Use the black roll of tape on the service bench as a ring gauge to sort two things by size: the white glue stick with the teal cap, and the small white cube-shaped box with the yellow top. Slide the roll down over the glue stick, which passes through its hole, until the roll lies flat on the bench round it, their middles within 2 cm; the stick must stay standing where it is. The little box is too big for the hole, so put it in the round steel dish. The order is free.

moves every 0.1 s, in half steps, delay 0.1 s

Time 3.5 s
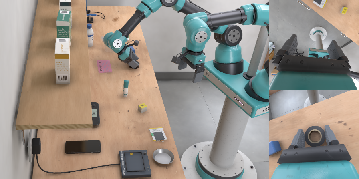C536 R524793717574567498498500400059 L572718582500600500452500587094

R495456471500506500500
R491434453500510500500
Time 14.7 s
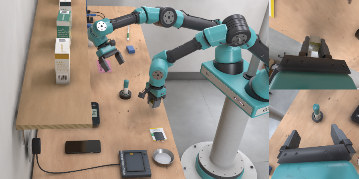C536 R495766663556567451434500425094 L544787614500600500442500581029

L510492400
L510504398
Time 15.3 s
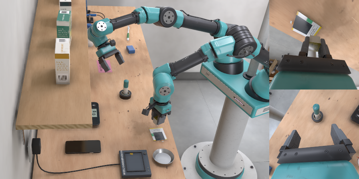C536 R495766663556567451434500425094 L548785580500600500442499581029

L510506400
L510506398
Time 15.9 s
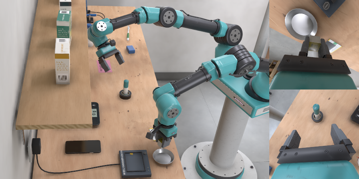C536 R495766663556567451434500425094 L551787546500600501442499581029

L506504446
L502500472
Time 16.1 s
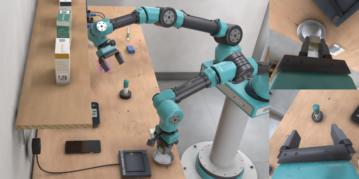C536 R495766663556567451434500425094 L552788539500600501442499581029

hold
hold
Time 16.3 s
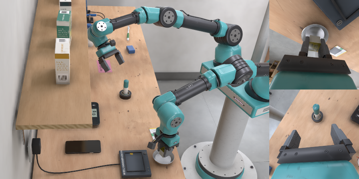C536 R495766663556567451434500425094 L552788536500600500441499581029

hold
L499516503
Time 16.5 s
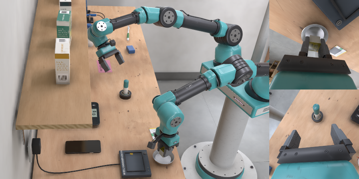C536 R495766663556567451434500425094 L552788537500600500441500581029

L498532505
L497534504
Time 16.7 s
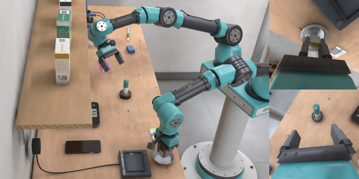C536 R495766663556567451434500425094 L552790537500600500441500581029

L498526501
L500516500
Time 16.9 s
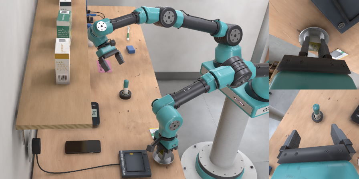C536 R495766663556567451434500425094 L552794537500600500442500581029

hold
hold
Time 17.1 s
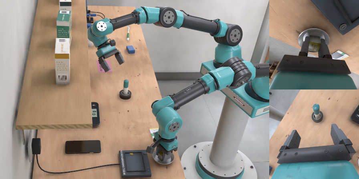C536 R495766663556567451434500425094 L552795537500600500442500581029

L500502500500500500515
L500502500500500500510
hold
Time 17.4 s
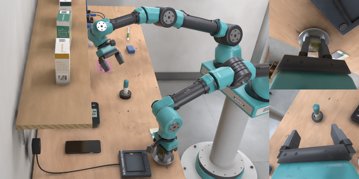C536 R495766663556567451434500425094 L552795537500600500442500581032

hold
L500488500
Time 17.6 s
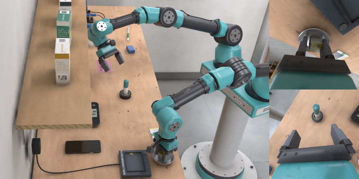C536 R495766663556567451434500425094 L552795537500600500442500581039

L500464500
L504438503500500500508
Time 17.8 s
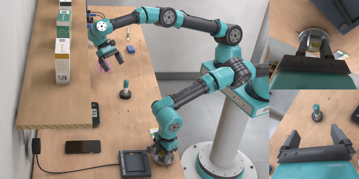C536 R495766663556567451434500425094 L552794537500600500441500581039

L513420509
L526414519500500500532
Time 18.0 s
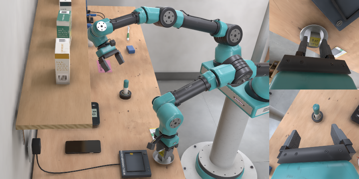C536 R495766663556567451434500425094 L552788538500600500441500581039

L542422529
L547436533500500500527
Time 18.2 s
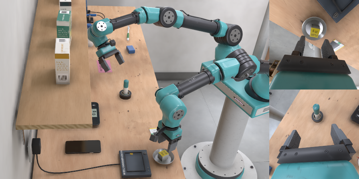C536 R495766663556567451434500425094 L555778539500600500442500581056

L537456527
L524474518
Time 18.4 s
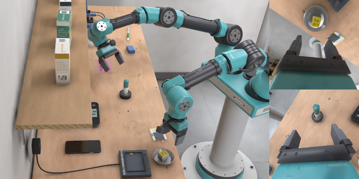C536 R495766663556567451434500425094 L560771543499600500442500581074

L510490506
hold
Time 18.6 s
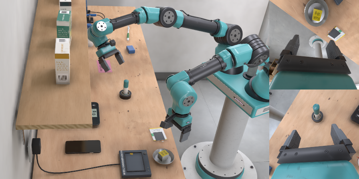C536 R495766663556567451434500425094 L563768545499600500442500581083

hold
hold
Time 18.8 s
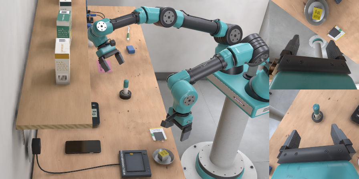C536 R495766663556567451434500425094 L563767545499600500442500581083

hold
L500500500
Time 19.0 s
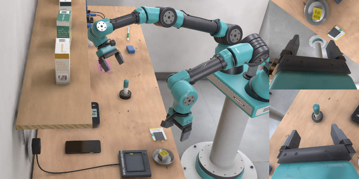C536 R495766663556567451434500425094 L563768545500600500442500581083

hold
hold
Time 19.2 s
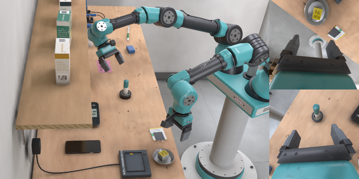C536 R495766663556567451434500425094 L563768545500600500442500581083

hold
hold
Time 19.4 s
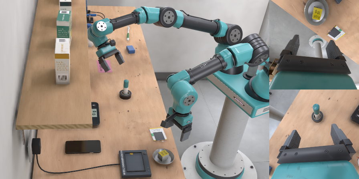C536 R495766663556567451434500425094 L563768545500600500442500581083

done
